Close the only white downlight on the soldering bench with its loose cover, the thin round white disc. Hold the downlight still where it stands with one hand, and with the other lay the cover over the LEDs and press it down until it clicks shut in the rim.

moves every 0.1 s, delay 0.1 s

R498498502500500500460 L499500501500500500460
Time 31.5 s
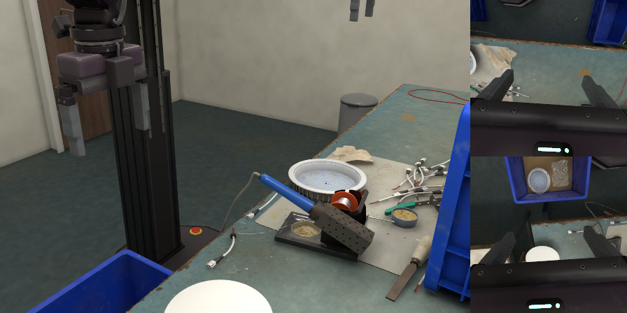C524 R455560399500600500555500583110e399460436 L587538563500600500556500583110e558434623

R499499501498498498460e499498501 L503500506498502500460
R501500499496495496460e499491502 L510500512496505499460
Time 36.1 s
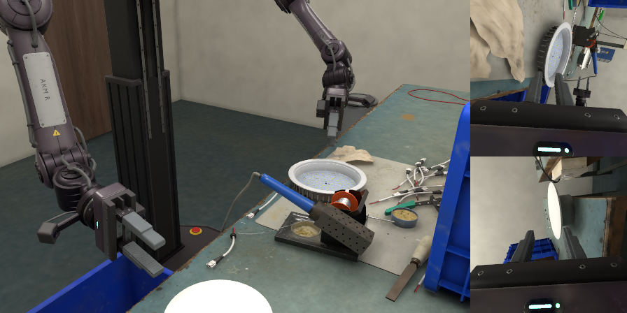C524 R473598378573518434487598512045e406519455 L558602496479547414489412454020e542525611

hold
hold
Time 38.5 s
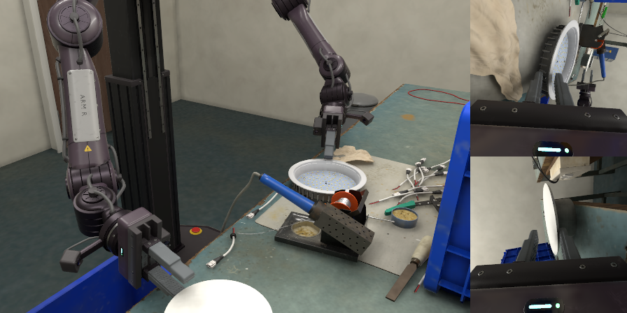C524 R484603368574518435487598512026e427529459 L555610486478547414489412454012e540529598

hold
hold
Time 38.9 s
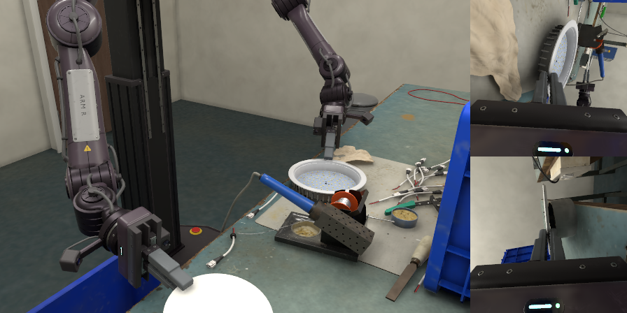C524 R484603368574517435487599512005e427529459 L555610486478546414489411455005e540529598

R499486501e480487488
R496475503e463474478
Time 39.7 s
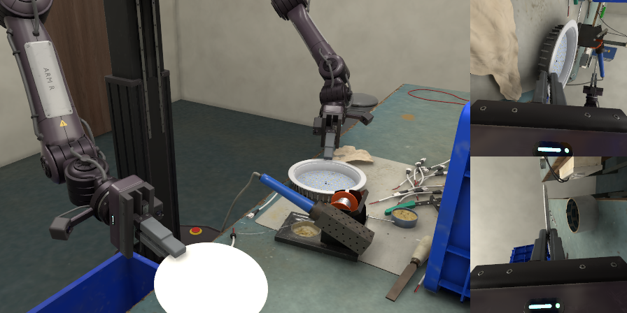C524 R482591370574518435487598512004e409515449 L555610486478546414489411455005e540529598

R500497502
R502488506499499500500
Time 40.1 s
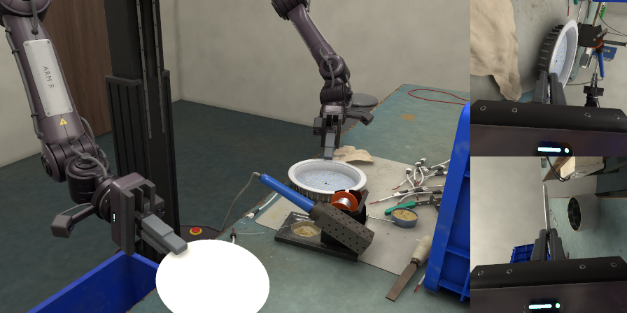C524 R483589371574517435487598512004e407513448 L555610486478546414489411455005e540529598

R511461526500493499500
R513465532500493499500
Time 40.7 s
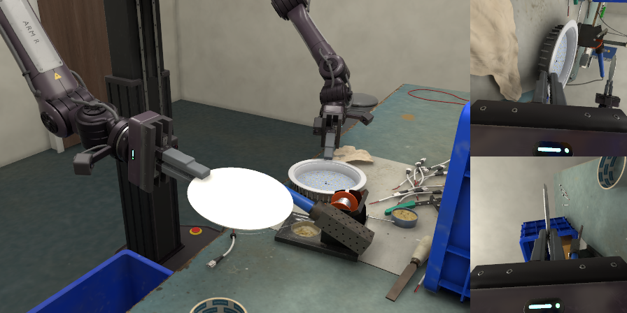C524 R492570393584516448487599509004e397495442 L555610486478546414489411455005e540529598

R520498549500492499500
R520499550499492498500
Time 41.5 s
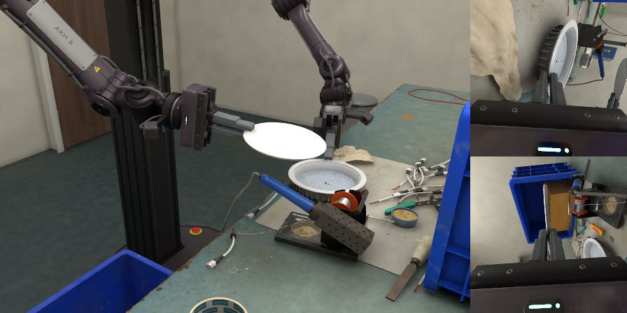C524 R509569434593513466488599505004e400503445 L555610486478546414489411455005e540529598

R519505546500493500500
R517512541500493500500
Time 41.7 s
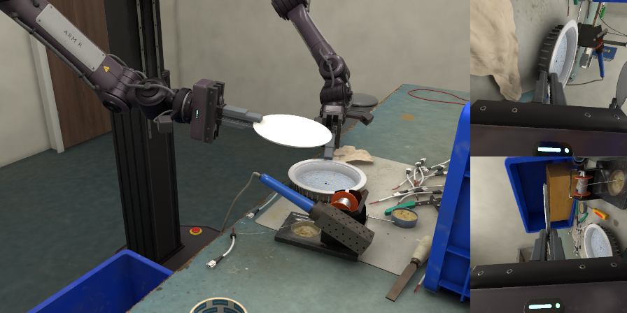C524 R514570444595513471488599504004e401506446 L555610486478546414489411455005e540529598

R515519535500493499500
R513529529499493499500
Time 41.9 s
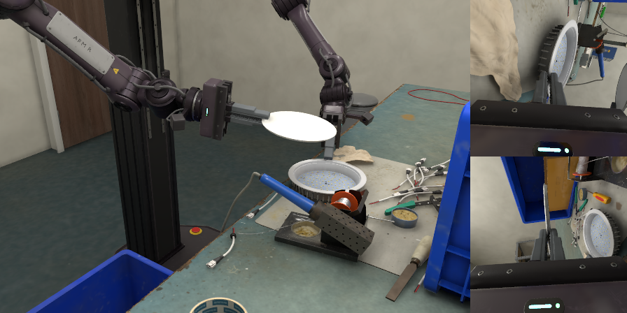C524 R518572454596513476488599504004e403511449 L555609486478546414489411455005e540529598

R511537524499493499500
R510543520500492500500e523526516
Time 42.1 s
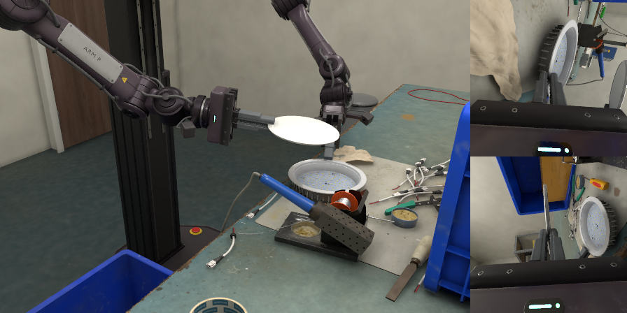C524 R521578460598511481489599502004e406516452 L555609486478546414489411455004e540529598

R509545517500493500500
R508540513500495500500
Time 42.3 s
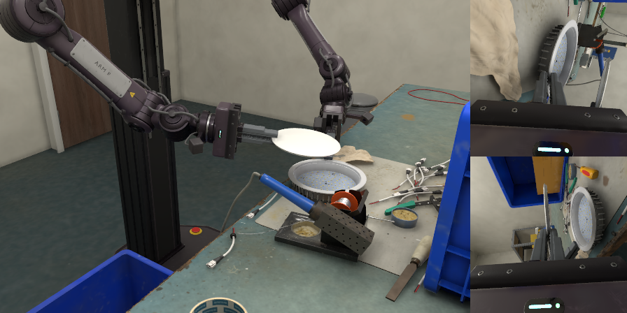C524 R524591465599511488490599501004e413525458 L555609486478546414489411455004e540529598

R506533511500496500500
R505523506
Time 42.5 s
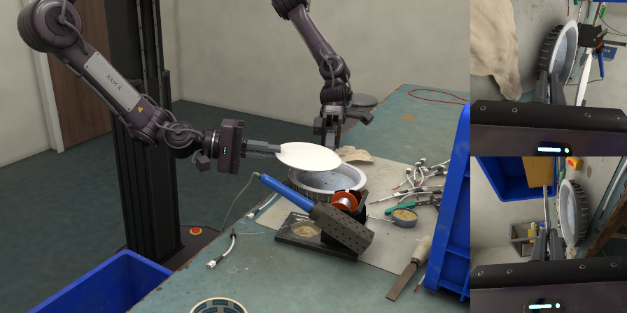C524 R526599468599510492490599501004e418530463 L555609486478546414489411455004e540529598

R503514502
R501509500
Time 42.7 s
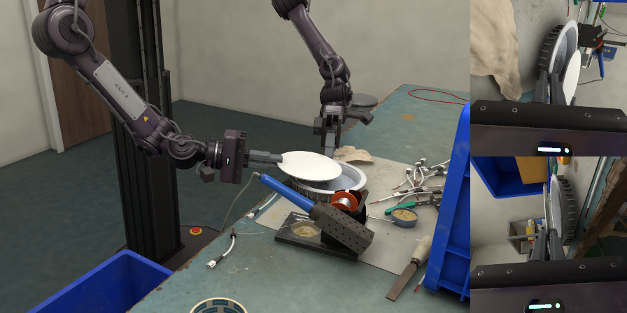C524 R526603469599510493490599501004e419531465 L555609486478546414489411455004e540529598

R501507500500500500522
R500504500
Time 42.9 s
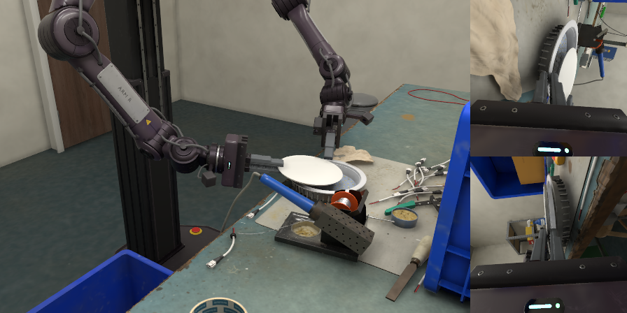C524 R527605469599510493490599501004e420533466 L555609486478546414489411455004e540529598

hold
hold
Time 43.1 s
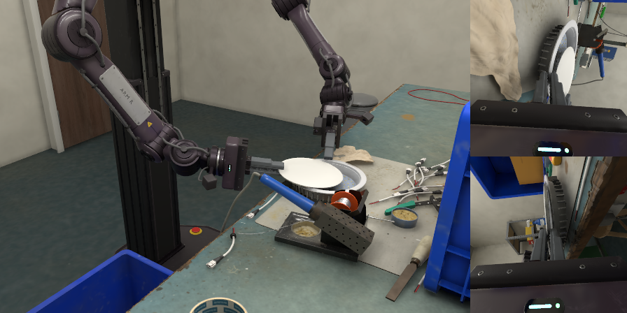C524 R527607469599510493490599501004e421533467 L555609486478546414489411455004e540529598

hold
hold
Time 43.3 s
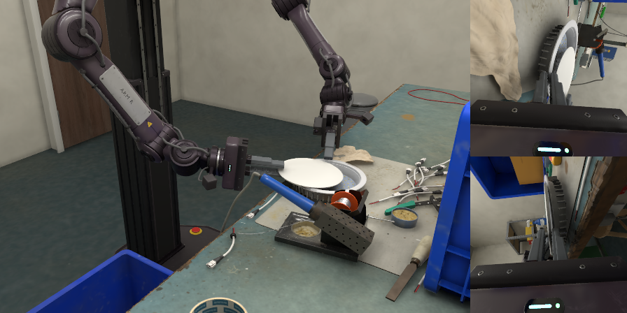C524 R527606469599510493490599501024e421533467 L555609486478546414489411455004e540529598

R498499501
R488499501
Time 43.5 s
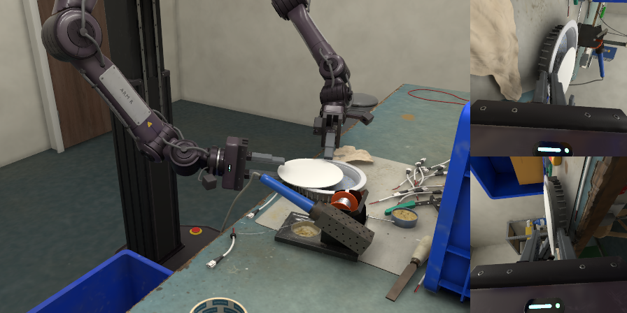C524 R527606469599510493490599501026e421533467 L555609486478546414489411455004e540529598

R480498502500500501500
R485493501500500507500
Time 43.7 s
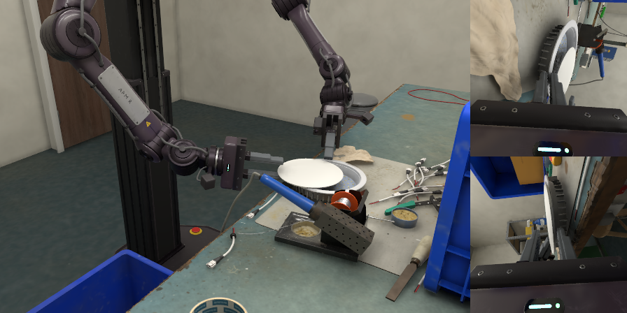C524 R524606469599511493489599501026e418532466 L555609486478546414489411455004e540529598

R495487500501500513473
R502486500501500516500
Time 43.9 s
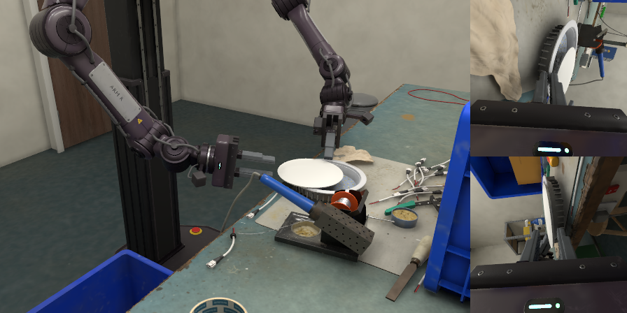C524 R521605469599515493485599501026e416530463 L555609486478546414489411455004e540529598

R504489501501500517500
R511494500501500516500
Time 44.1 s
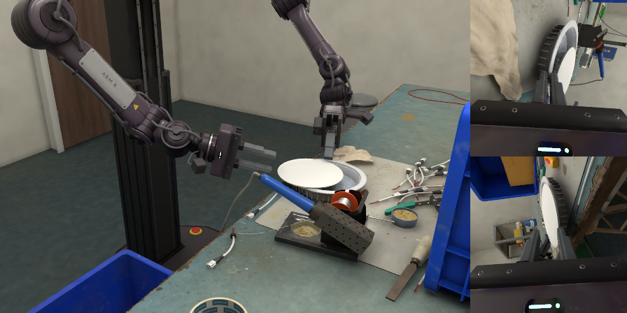C524 R522602469596527493473596502026e413524456 L555609486478546414489411455004e540529598

R518500499501499516500
R523504498501499516500
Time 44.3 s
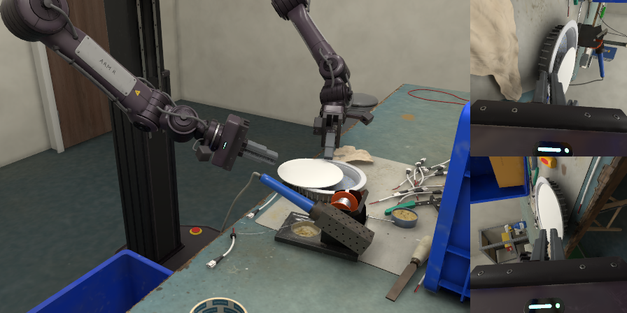C524 R525601469591542494458591503000e414519450 L555609486478546414489411455004e540529598

R522505498501500515500
R513503500501500510500
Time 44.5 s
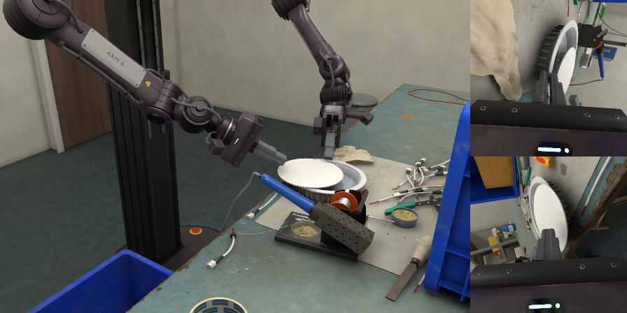C524 R529602468586550494450587503000e416518449 L555609486478546414489411455004e540529598

hold
hold
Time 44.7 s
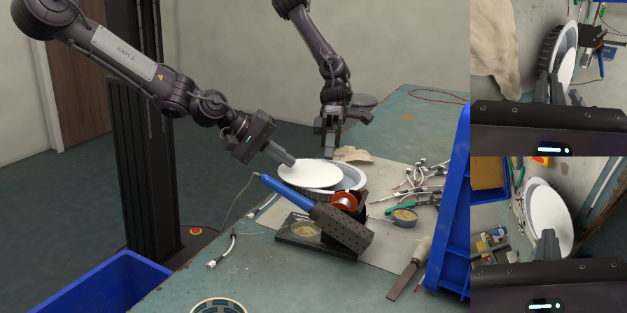C524 R532603468582557495443582504000e418518448 L555609486478546414489411455004e540529598

hold
R500502501
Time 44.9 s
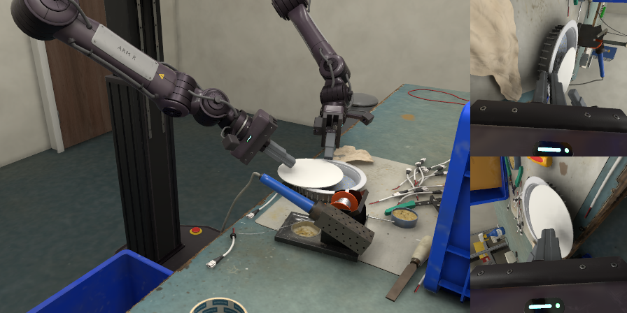C524 R532603468581558495442582504000e418518448 L555609486478546414489411455004e540529598

R500505502
R499507503
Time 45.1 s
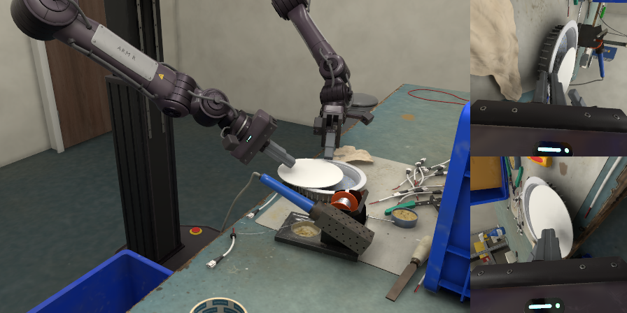C524 R532603468582558495442582504000e419518448 L555609486478546414489411455004e540529598

R499506502
R504504501
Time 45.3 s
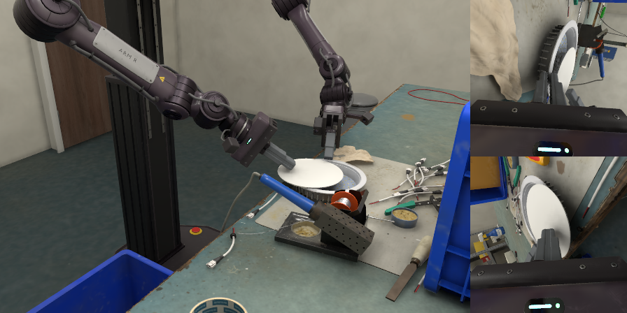C524 R532605469582558495443582504000e419519449 L555609486478546414489411455004e540529598

R509502500
R510502499e511503500
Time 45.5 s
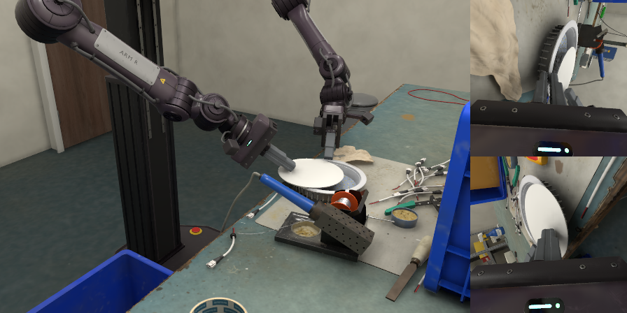C524 R534605469582557495443582504000e421520450 L555609486478546414489411455004e540529598

R511502499e511503500
R511502499e510504501
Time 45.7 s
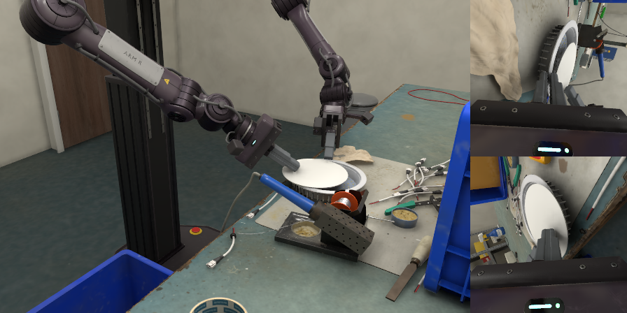C524 R535605469582557495443582504000e422520450 L555609486479546414489411455004e540529598

R510503499e510504502
R508503500
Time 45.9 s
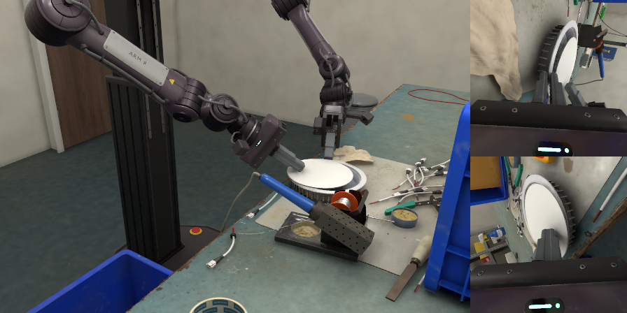C524 R539605468582557495443582504000e424521450 L555609486478546414489411455004e540529598

R506504500
R505505500
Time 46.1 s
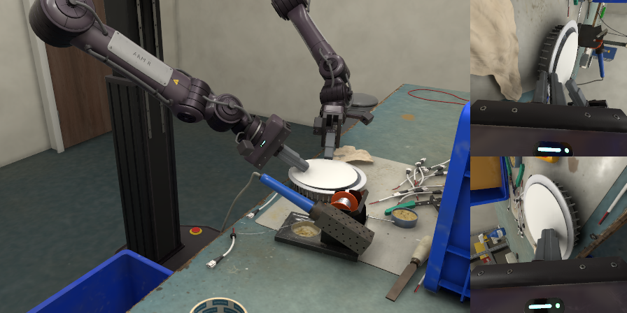C524 R540605468582557495443582504000e425521450 L555609486478546414489411455004e540529598

R506503500
R510497499
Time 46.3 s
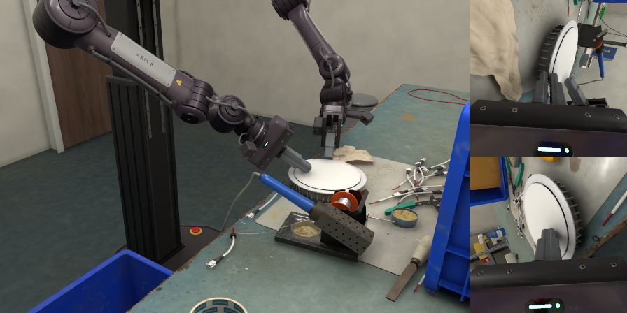C524 R541607468582557495443582504000e426522451 L555609486478546414489411455004e540529598

R516494499
R525495498
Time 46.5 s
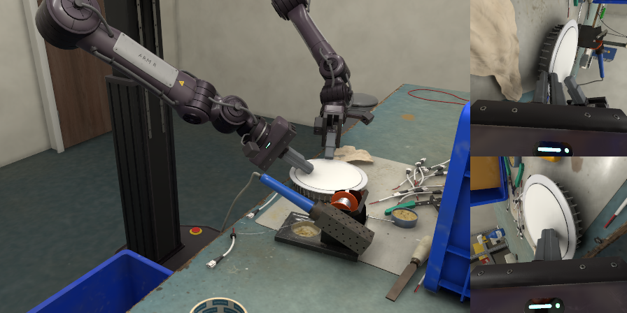C524 R544606468582558495443582504000e429523451 L556609486479546414489411455004e540529598

R527498498
R516502499
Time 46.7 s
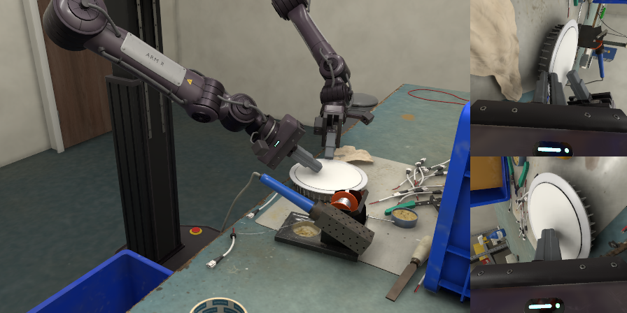C524 R549605467582558495443582504000e431523451 L556609486479546414489411455004e540529598

R502504500
R496503500 L498501500501500499500
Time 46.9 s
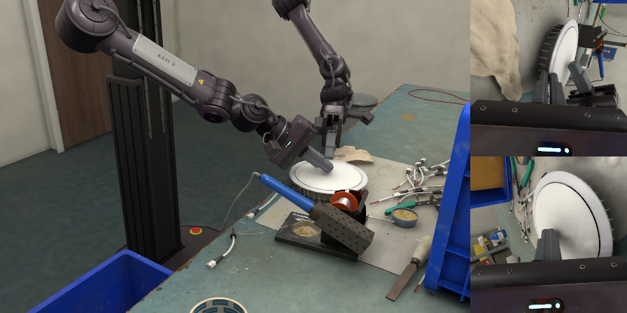C524 R553606467582558495442582504000e434525453 L556609486478546414489411455004e540529598

hold
hold
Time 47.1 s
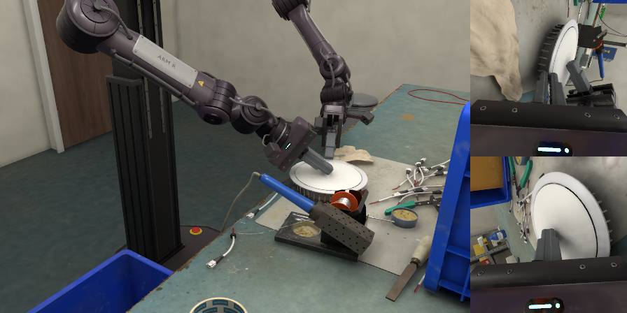C524 R553606467582557495443582504000e434525453 L556609486479546414489411455004e540529598

hold
R499504501
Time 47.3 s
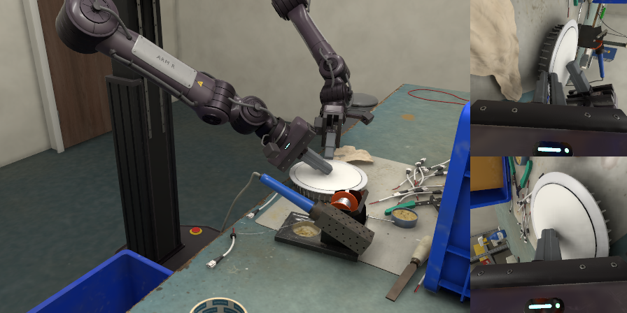C524 R552606467582557495443582504000e434525453 L556609486479546414489411455004e540529598

R499507501
R498511501
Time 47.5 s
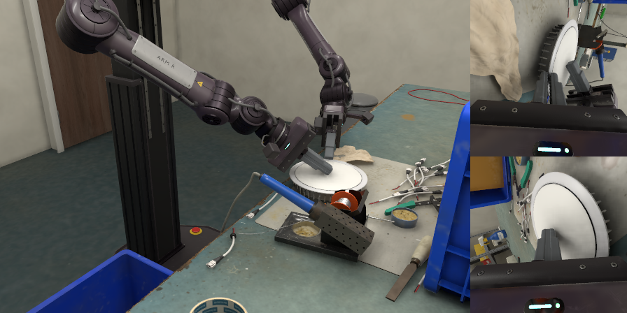C524 R552607467582556495444583504000e434525453 L556609486479546414489411455004e540529598

R498514500
R498518500
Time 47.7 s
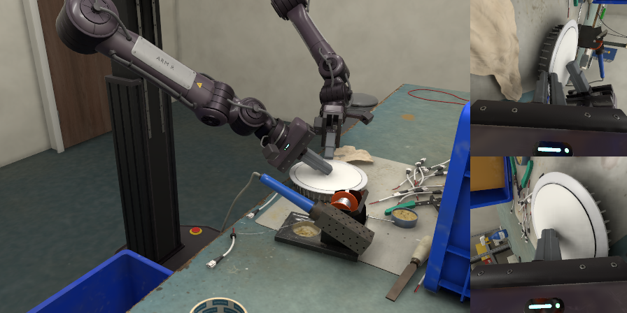C524 R552607467583556495445583504000e435525453 L556609486479546414489411455004e540529598

R498520500
R498520500 L498501499
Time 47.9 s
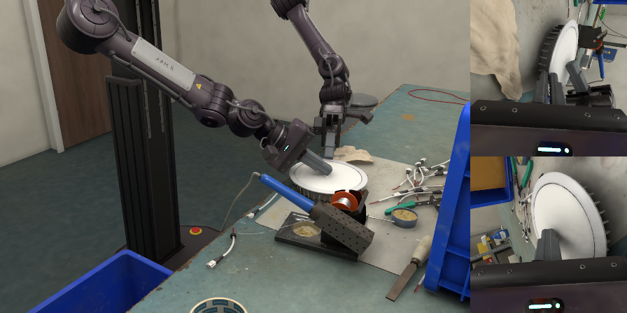C524 R552607467584554495446584504000e435526454 L556609487480547414489412455004e540529598

hold
hold
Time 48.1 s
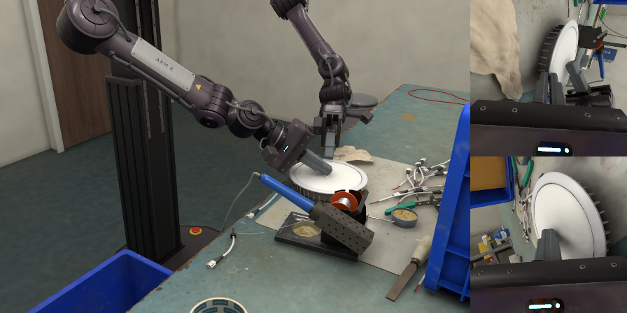C524 R552607467584554495446584504000e435526454 L556609487480547414489412455003e540529597

R498514500 L498501499501501500516
R498508501
